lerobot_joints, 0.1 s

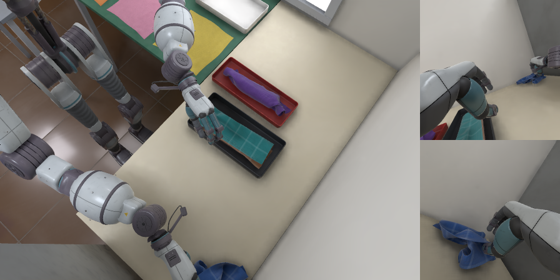R joints 23 15 -18 81 -48 -38 69, 828 -280 66, 62 -23 -75, 70 -26 66, 36, tips 21 30 153, 30 86 155, 6 86 155. L joints 5 39 -34 122 -27 -32 73, 558 99 135, 58 -34 -74, -78 5 -63, 45, tips 21 -25 153, 30 -90 155, 6 -91 155. Torso joints 569. Base. Camera 784 -165 1047, -21 27 -94, 78 63 0
{"right_j1.pos": 23.5, "right_j2.pos": 14.6, "right_j3.pos": -17.8, "right_j4.pos": 81.2, "right_j5.pos": -47.8, "right_j6.pos": -37.6, "right_j7.pos": 69.1, "right_grip.pos": 30, "right_thumb_x.pos": 21.5, "right_thumb_y.pos": 29.6, "right_thumb_z.pos": 153.4, "right_index_x.pos": 29.6, "right_index_y.pos": 86.1, "right_index_z.pos": 154.6, "right_middle_x.pos": 5.7, "right_middle_y.pos": 86.5, "right_middle_z.pos": 154.6, "left_j1.pos": 4.6, "left_j2.pos": 39.4, "left_j3.pos": -34.1, "left_j4.pos": 121.9, "left_j5.pos": -27.0, "left_j6.pos": -31.5, "left_j7.pos": 73.4, "left_grip.pos": 38, "left_thumb_x.pos": 21.5, "left_thumb_y.pos": -25.4, "left_thumb_z.pos": 153.2, "left_index_x.pos": 29.9, "left_index_y.pos": -90.4, "left_index_z.pos": 154.7, "left_middle_x.pos": 5.6, "left_middle_y.pos": -90.6, "left_middle_z.pos": 154.5, "t1.pos": 569.0, "forward.pos": 0.0, "left.pos": 0.0, "turn_left.pos": 0.0}

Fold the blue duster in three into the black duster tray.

{"right_j1.pos": 23.2, "right_j2.pos": 14.7, "right_j3.pos": -17.7, "right_j4.pos": 81.5, "right_j5.pos": -47.7, "right_j6.pos": -37.6, "right_j7.pos": 69.0, "right_grip.pos": 31, "right_thumb_x.pos": 21.3, "right_thumb_y.pos": 29.0, "right_thumb_z.pos": 153.4, "right_index_x.pos": 29.6, "right_index_y.pos": 86.0, "right_index_z.pos": 154.7, "right_middle_x.pos": 5.7, "right_middle_y.pos": 86.4, "right_middle_z.pos": 154.7, "left_j1.pos": 4.5, "left_j2.pos": 39.4, "left_j3.pos": -34.1, "left_j4.pos": 121.9, "left_j5.pos": -27.0, "left_j6.pos": -31.5, "left_j7.pos": 73.4, "left_grip.pos": 38, "left_thumb_x.pos": 21.4, "left_thumb_y.pos": -25.1, "left_thumb_z.pos": 153.2, "left_index_x.pos": 29.8, "left_index_y.pos": -90.3, "left_index_z.pos": 154.7, "left_middle_x.pos": 5.6, "left_middle_y.pos": -90.7, "left_middle_z.pos": 154.5, "t1.pos": 569.0, "forward.pos": 0.0, "left.pos": 0.1, "turn_left.pos": 0.0}
